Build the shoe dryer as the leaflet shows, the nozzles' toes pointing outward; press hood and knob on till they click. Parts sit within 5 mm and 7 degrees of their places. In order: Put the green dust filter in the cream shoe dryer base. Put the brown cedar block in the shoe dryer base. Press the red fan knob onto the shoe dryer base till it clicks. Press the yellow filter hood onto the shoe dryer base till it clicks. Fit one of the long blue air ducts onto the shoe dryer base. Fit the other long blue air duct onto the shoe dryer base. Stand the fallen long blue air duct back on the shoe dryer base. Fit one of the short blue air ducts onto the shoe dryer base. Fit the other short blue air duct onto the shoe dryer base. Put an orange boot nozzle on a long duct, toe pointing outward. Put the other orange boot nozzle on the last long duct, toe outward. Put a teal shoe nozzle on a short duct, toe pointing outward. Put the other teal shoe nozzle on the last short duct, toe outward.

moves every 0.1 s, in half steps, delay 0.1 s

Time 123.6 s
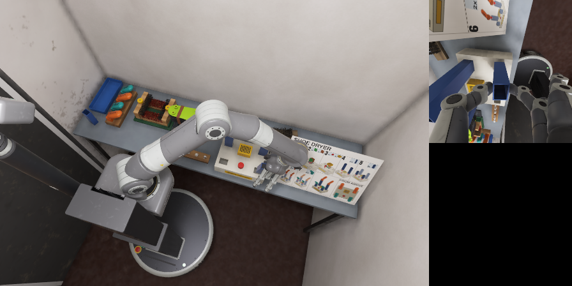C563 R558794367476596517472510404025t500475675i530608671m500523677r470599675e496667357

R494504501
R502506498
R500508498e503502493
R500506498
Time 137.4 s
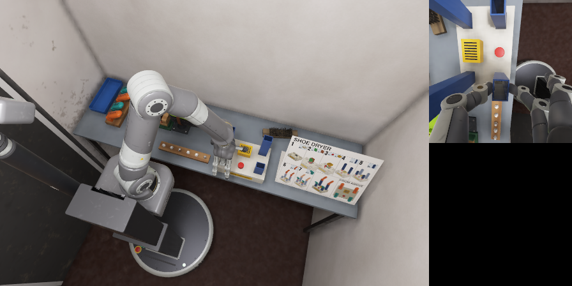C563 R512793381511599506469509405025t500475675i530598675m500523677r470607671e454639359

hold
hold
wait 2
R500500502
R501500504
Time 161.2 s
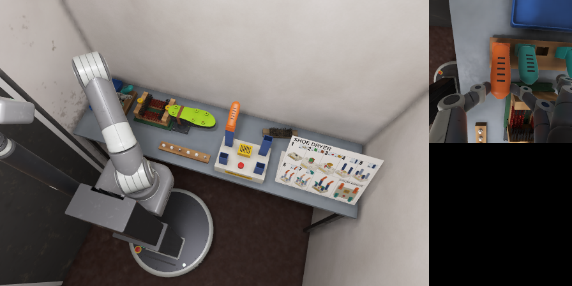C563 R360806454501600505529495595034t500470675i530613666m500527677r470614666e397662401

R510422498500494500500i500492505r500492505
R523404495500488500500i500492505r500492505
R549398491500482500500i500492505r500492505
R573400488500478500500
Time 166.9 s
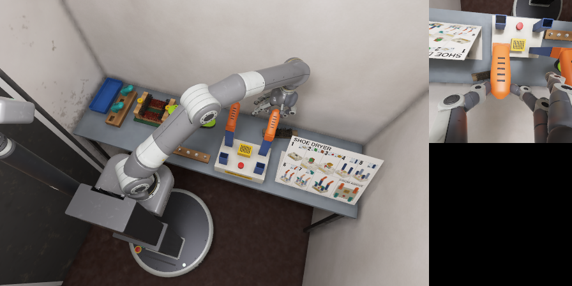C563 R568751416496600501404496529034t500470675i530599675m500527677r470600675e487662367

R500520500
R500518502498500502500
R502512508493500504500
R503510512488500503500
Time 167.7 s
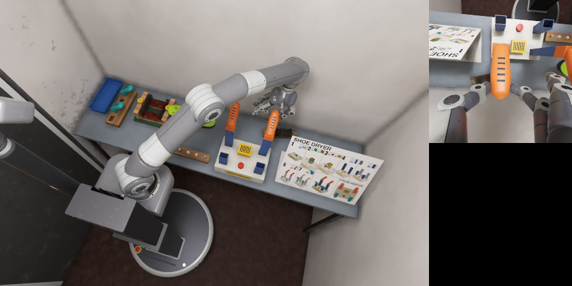C563 R568756418493600495404495529034t500470675i530599675m500527677r470600675e490668372

Rt500522492m500467487r500499500
Rt500508498m500488497r500499500
Rt500499500m500501500r500501500
Rt500498500m500502500r500501500
Rt500497500m500502500
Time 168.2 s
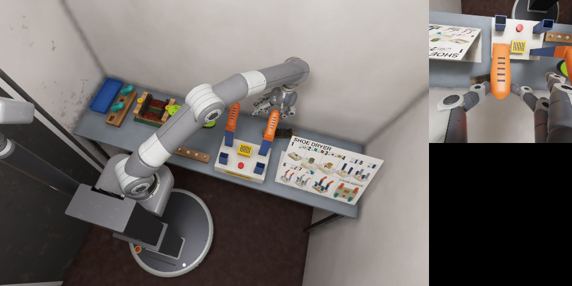C563 R568756418493600495404495529037t500469675i530599675m500529677r470600675e490668372

R500504498t500496500m500503500
Rt500494500i500512492m500505500r500512493
Ri500515491m500505501r500514491
Rt500496501i500516490r500512492
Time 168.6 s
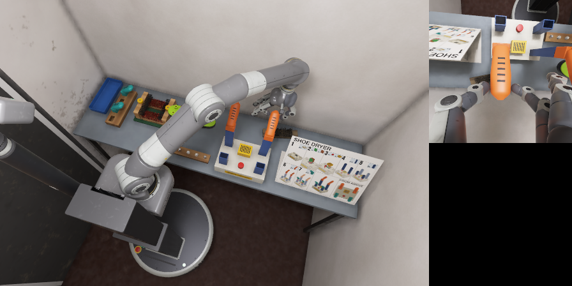C563 R568756418493600494405495529046t500464675i530605671m500534677r470606671e490668372

Ri500514490r500512490
R498500502i500507494r500514489
Ri500505496
Ri500505496
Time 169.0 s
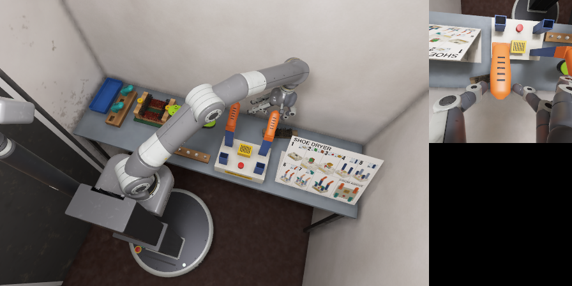C563 R568756418493600494405495529051t500461676i530619662m500536678r470618663e490668372

R502500498r500504496
Ri500504496
Rr500503497
hold
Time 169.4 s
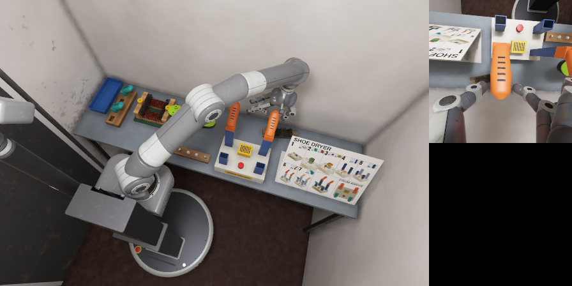C563 R568757418493600494405495529052t500461676i530623658m500536678r470621660e490668372

hold
hold
hold
hold
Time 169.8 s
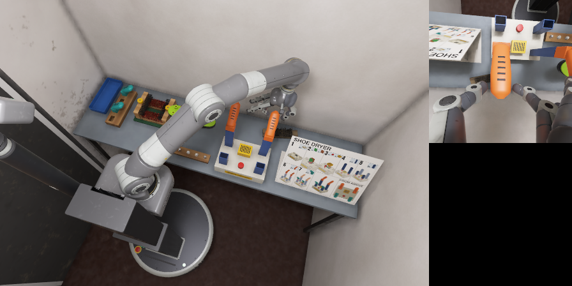C563 R568757418493600494405495529052t500461676i530624657m500536678r470622659e490668372

hold
R500474500t500498500m500503500
R498446500
R487422499
R473416500500498500500
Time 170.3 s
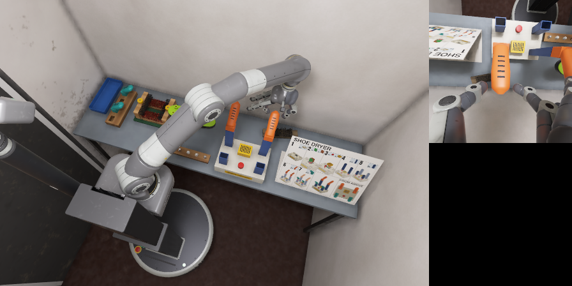C563 R568751418493600495405495529054t500460676i530624657m500538678r470622659e489667371

R439426501
R402446501500496500500
R378474502500494500500
R369500502498494502500
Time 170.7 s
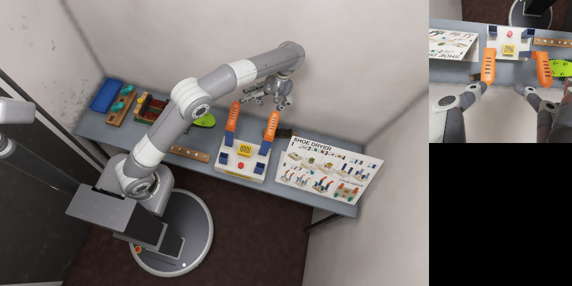C563 R556735418494600495404496527056t500459676i530624657m500539678r470622659e477654367

R371520502498496502500
R374530503498496502500
R371534502498494502500
R372536504500494502500
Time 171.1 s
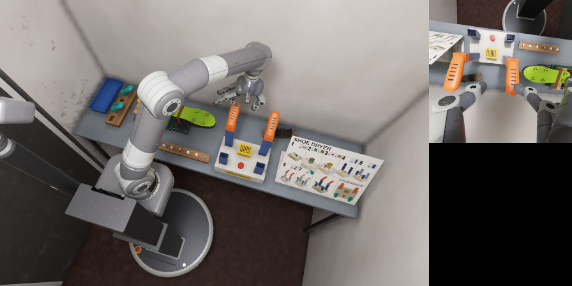C563 R527738419494600495403496524056t500459676i530624657m500539678r470622659e459641361

R375536507500494502500
R375536509500492502500
R374538513500490502500
R375538517500488502500
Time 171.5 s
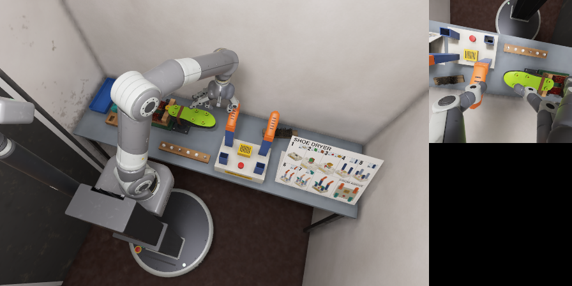C563 R499747420495600495402496519056t500459676i530624657m500539678r470622659e445635356

R376538525500484502500
R378538531500482502500
R381538534500480502500
R382536540502478502500
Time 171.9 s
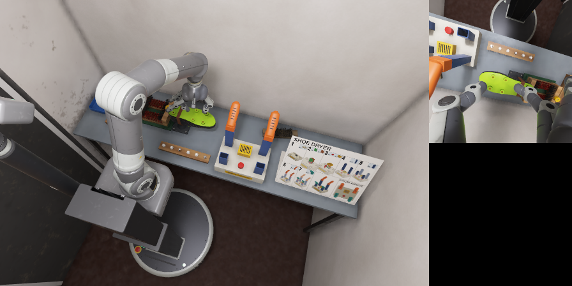C563 R471755425495600494400496507056t500459676i530624657m500539678r470622659e438634355

R384538548502474502500
R387538553502472502500
R390538561502470502500
R391536565502466502500
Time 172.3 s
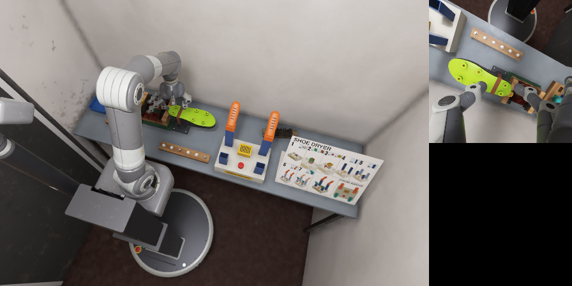C563 R446764436496600494401496488056t500459676i530624657m500539678r470622659e436635362

R395536572504462501500
R398536578504462501500
R403536583505460503500
R408534586505458503500
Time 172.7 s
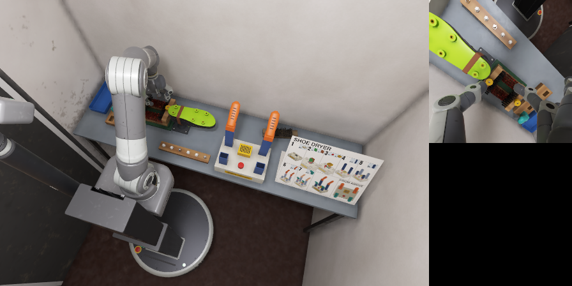C563 R422772451498600494408496462056t500459676i530624657m500539678r470622659e436642379

R409534588503458503500
R409534590502458502500
R409536590504458501500
R409536588505456503500
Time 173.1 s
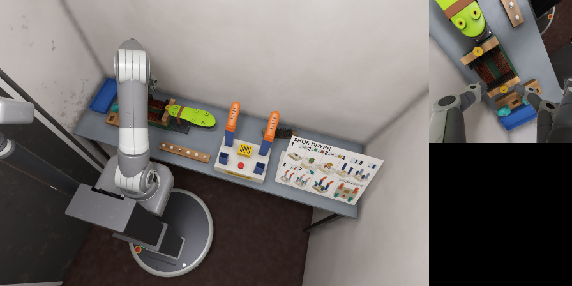C563 R402780470498600494425495435056t500459676i530624657m500539678r470622659e433655398

R411536587505458503500
R413538589505458503500
R414546586505458503500
R421550581505462503500
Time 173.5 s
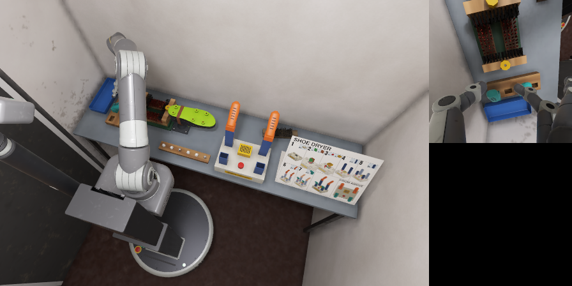C563 R382788489498600495450494414056t500459676i530624657m500539678r470622659e424673415

R443552559502472502500
R469546535502484502500
R489528517504494501500
hold
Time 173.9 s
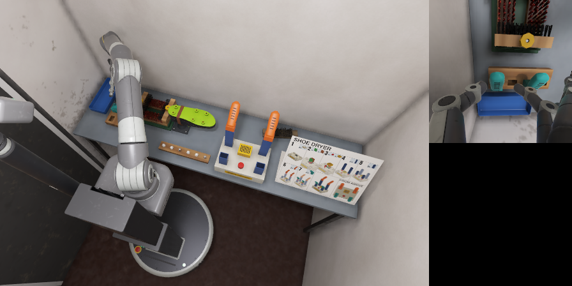C563 R368799502498600494470494405056t500459676i530624657m500539678r470622659e413693425

hold
hold
hold
hold
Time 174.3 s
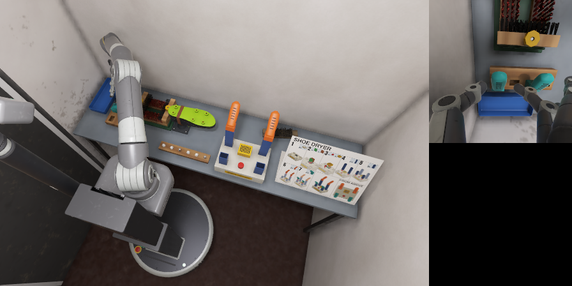C563 R368800503497600496470495405056t500459676i530624657m500539678r470622659e413693425

hold
R502498500
hold
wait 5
R500516500
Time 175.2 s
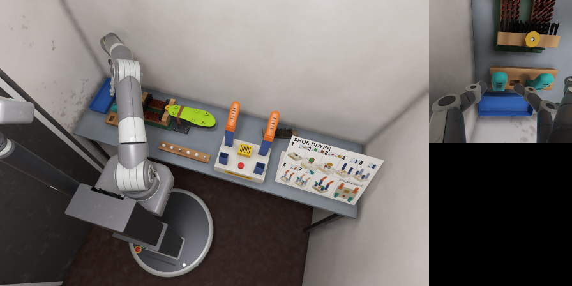C563 R368800503497600496470495405056t500459676i530624657m500539678r470622659e413693425

R500530502
R500538502
R502540502
R502538500
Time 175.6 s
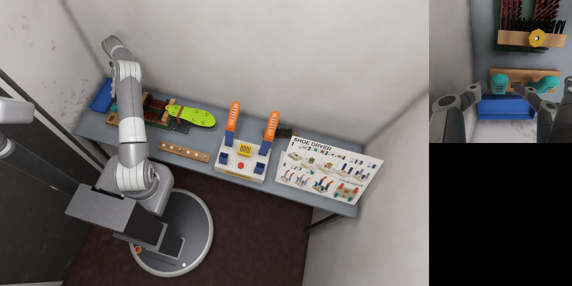C563 R368805503497600496470495405056t500459676i530624657m500539678r470622659e412696426

R500530500
R500518500
hold
hold
